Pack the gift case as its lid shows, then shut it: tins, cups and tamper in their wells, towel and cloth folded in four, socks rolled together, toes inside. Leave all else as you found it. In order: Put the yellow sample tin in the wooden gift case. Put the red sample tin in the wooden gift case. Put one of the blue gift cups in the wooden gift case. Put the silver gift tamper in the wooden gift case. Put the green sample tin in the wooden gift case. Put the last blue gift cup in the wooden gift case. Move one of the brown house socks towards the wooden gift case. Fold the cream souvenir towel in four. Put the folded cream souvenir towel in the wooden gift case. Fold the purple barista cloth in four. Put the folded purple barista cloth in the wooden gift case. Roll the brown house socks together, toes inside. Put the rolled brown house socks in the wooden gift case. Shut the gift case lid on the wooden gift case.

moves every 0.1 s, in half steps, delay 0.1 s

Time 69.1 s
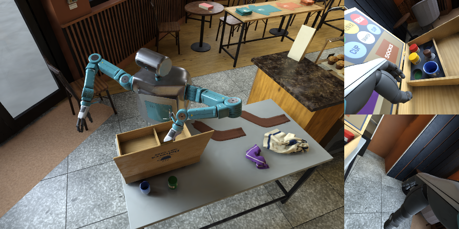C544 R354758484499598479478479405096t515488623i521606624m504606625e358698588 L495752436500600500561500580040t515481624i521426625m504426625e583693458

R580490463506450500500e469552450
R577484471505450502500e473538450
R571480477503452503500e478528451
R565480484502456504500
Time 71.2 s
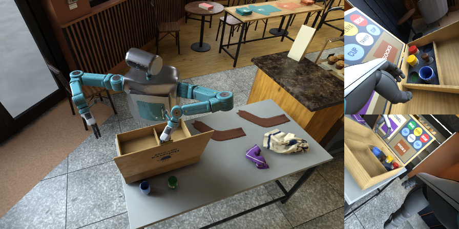C544 R375752468507599488553486416096t515488623i521606624m504606625e326712557 L489752441500600500552500585040t515481624i521426625m504426625e572693474

B505436549
B506434550
B506433551
B506434551
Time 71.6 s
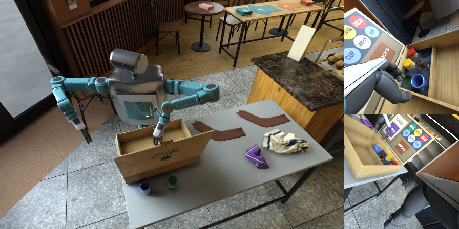C544 R362752458509599489565486425096t515488623i521606624m504606625e299712538 L478752447500600500540500592040t515481624i521426625m504426625e555693493

B505435550
B505438548
B505442545
B504447540
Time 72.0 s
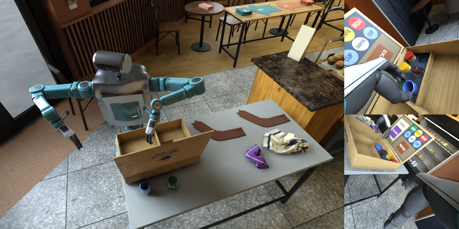C544 R348752443511599491577486438096t515488623i521606624m504606625e276712514 L464752453500600500523500597040t515481624i521426625m504426625e535693510

B503454535
B502461530
B502469524
B501478517
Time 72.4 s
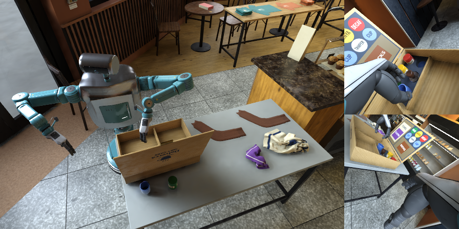C544 R341752432512599492583486447096t515488623i521606624m504606625e261712495 L455752455500600500512500599040t515481624i521426625m504426625e519693520

B501488509
B500495505
B500493509
B501483520
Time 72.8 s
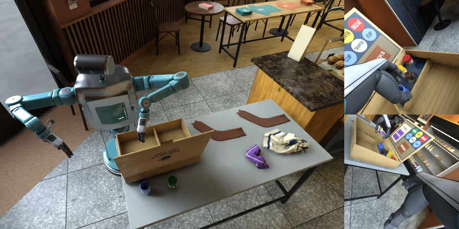C544 R339752429512599493585486449096t515488623i521606624m504606625e257712488 L452752456500600500508500600040t515481624i521426625m504426625e514693522

B503471532
B505461544
B506453554
B507447563
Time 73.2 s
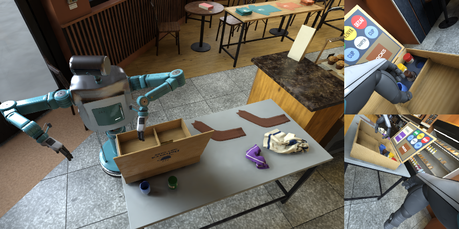C544 R340752421512599494590486458096t515488623i521606624m504606625e253712473 L451752459500600500499500600040t515481624i521426625m504426625e506693530

B508442569
B509438572
B510437574
B510438573
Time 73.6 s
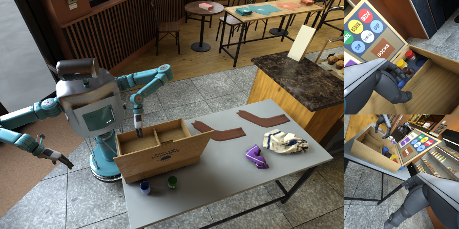C544 R345752404513599497596486477096t515488623i521606624m504606625e249712437 L445752464500600500478500598040t515481624i521426625m504426625e485693546

B509440570
B507444565
B506451559
B506458550
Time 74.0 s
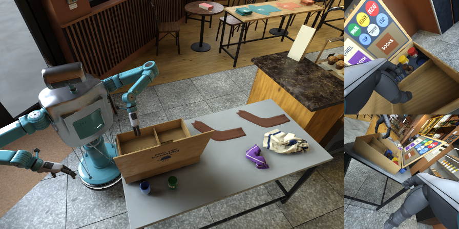C544 R354752388514599500599486499096t515488623i521606624m504606625e253712399 L439752468500600500458500591040t515481624i521426625m504426625e459693556

B505467539
B503477527
B501488515
B501495507
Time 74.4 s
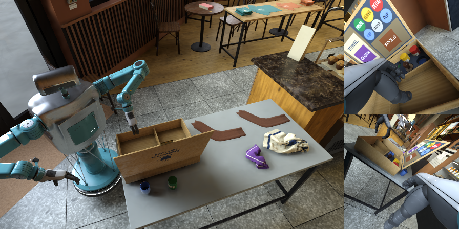C544 R361752379514599502598486511096t515488623i521606624m504606625e259712377 L435752469500600500446500584040t515481624i521426625m504426625e444693560

B506493509
R500500500 B514484519
B522474531
B528466541
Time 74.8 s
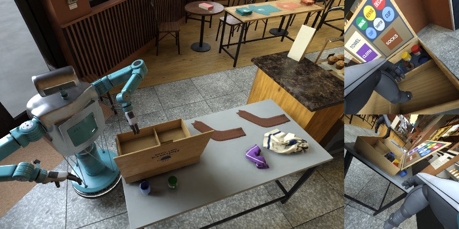C544 R365751376514599502598486515096t515488623i521606624m504606625e264712370 L436752469500600500443500582040t515481624i521426625m504426625e442693559

B534460548
B538456554
B541454558
B542453559
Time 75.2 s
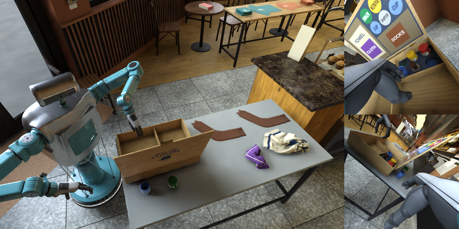C544 R385752362513599504595486529096t515488623i521606624m504606625e286712341 L442752464500600500432500573040t515481624i521426625m504426625e435693554

B542453558
B540456556
B536460551
B530465543
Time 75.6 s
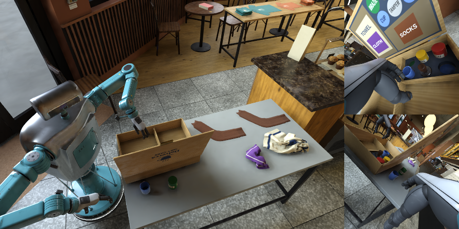C544 R410752349512599506589486544096t515488623i521606624m504606625e319712310 L449752459500600500421500562040t515481624i521426625m504426625e427693547

B523472534
B516481524
B509490513
hold
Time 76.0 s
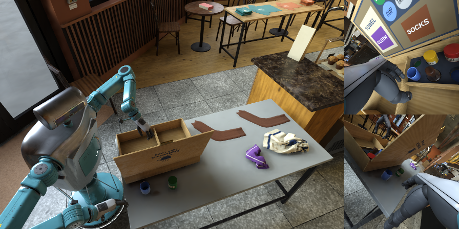C544 R431752342511599508582486555096t515488623i521606624m504606625e342712295 L456752457500600500414500551040t515481624i521426625m504426625e423693541

hold
hold
hold
hold
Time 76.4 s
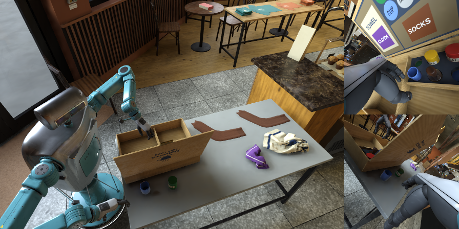C544 R432752343512599508582486555096t515488623i521606624m504606625e343712294 L456752457500600500413500550040t515481624i521426625m504426625e423693541

hold
R509502507500498500500t500502501i500498501m500498500
R524504516500496500500t500507501i500493501m500492500
R544506529500494500500t500511501i500489501m500488500
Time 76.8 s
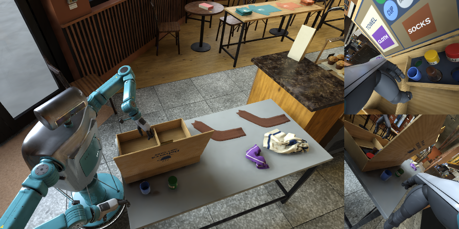C544 R433752343512599508582486556096t515488623i521605624m504606625e344712294 L456752457500600500413500550040t515481624i521426625m504426625e423693541

R561508544502492499500t500512500i500487500m500488500
R573510552501490497500t500504501i500499500m500499500
R576510553501490497500t500518501i500490501m500494500
R577510555501490497500t500504500i500497500
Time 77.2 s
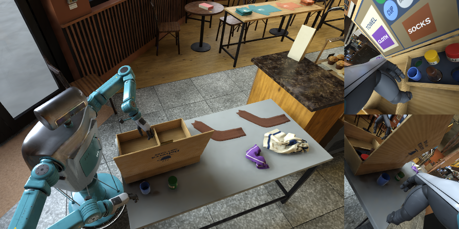C544 R445754352511599509578485561078t515501624i521592625m504594625e361714293 L456752457500600500413500550040t515481624i521426625m504426625e423693541

R577510555501488497500t500512500i500492500m500495500
R579510554501488497500t500495499i500503499
R579510554501490497500i500502499e589506537
R577510555501490497500
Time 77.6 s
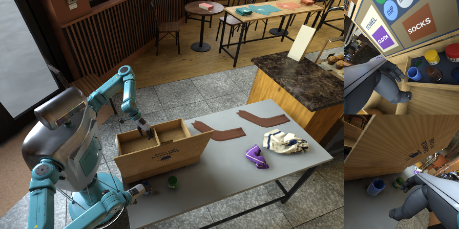C544 R462756363511599511573484567063t515510625i521587626m504590625e382718299 L456752457500600500413500550040t515481624i521426625m504426625e423693541

R577508555501488497500
R574510554502490499500
R571512553502490499500
R566512551499492498500
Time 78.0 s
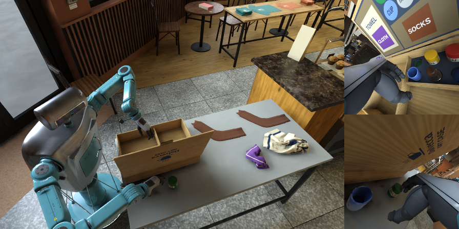C544 R476758374511599512567483572070t515505624i521589625m504590625e400720309 L456752457500600500413500550040t515481624i521426625m504426625e423693541

R562512550499494498500
R557514548499494498500
R551516546
R539520538501496497500
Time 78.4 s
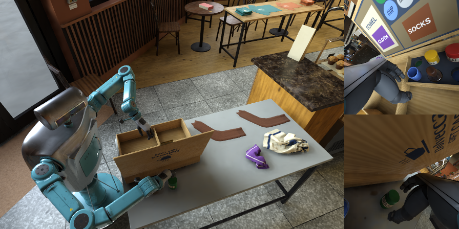C544 R492761386510599513562483576070t515505624i521589625m504590625e413722322 L456752457500600500413500550040t515481624i521426625m504426625e423693541

R529522529e523506536
R517520515
R507512506
R501508502
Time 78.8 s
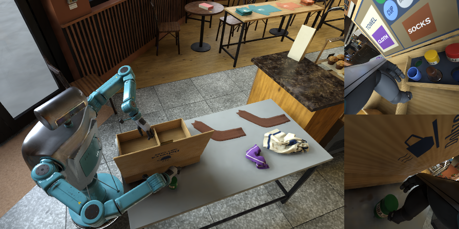C544 R499765393511598514561482577070t515505624i521589625m504590625e419724330 L456752457500600500413500550040t515481624i521426625m504426625e423693541

hold
hold
R501508502
R501516502
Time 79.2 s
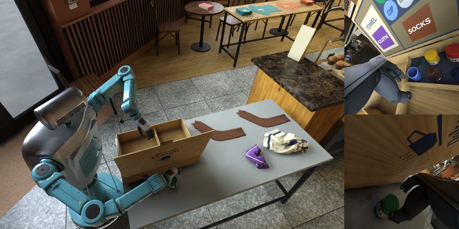C544 R499766393511598514561482577070t515505624i521589625m504590625e419724331 L456752457500600500413500550040t515481624i521426625m504426625e423693541

R500522504
R501526502
R501528502
R500526500
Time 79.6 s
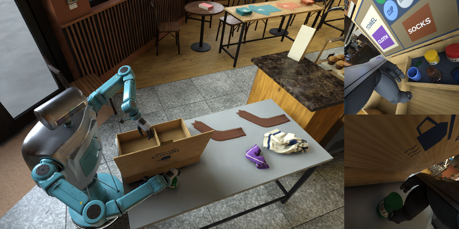C544 R499771393511598514561482577070t515505624i521589625m504590625e419727331 L456752457500600500413500550040t515481624i521426625m504426625e423693541

R500520500
R500516500
R500508500
hold
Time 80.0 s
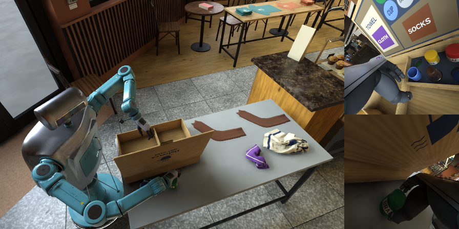C544 R499775394511598514561482577070t515505624i521589625m504590625e419729332 L456752457500600500413500550040t515481624i521426625m504426625e423693541

hold
Rt500506500i500493501m500494500
Rt500511500i500487501m500489500
Rt500512500i500487500m500488500
Rt500511500i500490500m500489500
